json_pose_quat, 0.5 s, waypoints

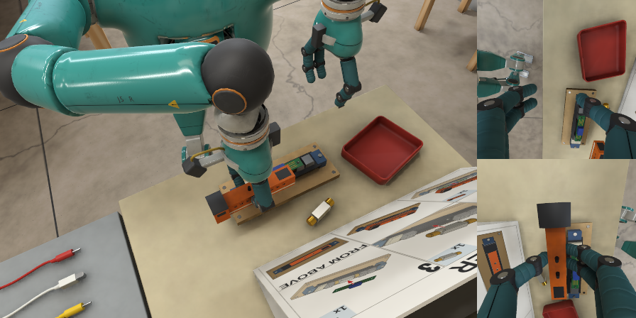R 537 62 957, 1 0 -100, -95 -31 -1, 18, tips 0 -17 144, 12 18 146, -12 18 146. L 368 225 981, 1 0 -100, 95 31 1, 56, tips 0 37 145, 12 -36 146, -12 -36 146. Base. Camera 786 51 1423, -55 0 -83, 13 99 -9
{"right": {"position": [0.537, 0.062, 0.957], "rotation": [0.003, -0.808, 0.589, -0.001], "gripper": 0.018, "thumb": [0.000, -0.017, 0.144], "index": [0.012, 0.018, 0.146], "middle": [-0.012, 0.018, 0.146]}, "left": {"position": [0.368, 0.225, 0.981], "rotation": [0.005, 0.589, 0.808, 0.002], "gripper": 0.056, "thumb": [0.000, 0.037, 0.145], "index": [0.012, -0.036, 0.146], "middle": [-0.012, -0.036, 0.146]}, "base": [0.000, 0.000, 0.000]}

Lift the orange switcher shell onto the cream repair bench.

{"right": {"position": [0.602, 0.001, 0.920], "gripper": 0.003, "thumb": [0.000, 0.008, 0.131], "index": [0.012, -0.003, 0.138], "middle": [-0.012, -0.003, 0.137]}, "left": {"position": [0.368, 0.225, 0.980], "rotation": [0.004, 0.590, 0.808, 0.002], "gripper": 0.057, "thumb": [0.000, 0.038, 0.145], "index": [0.012, -0.037, 0.147], "middle": [-0.012, -0.037, 0.147]}}
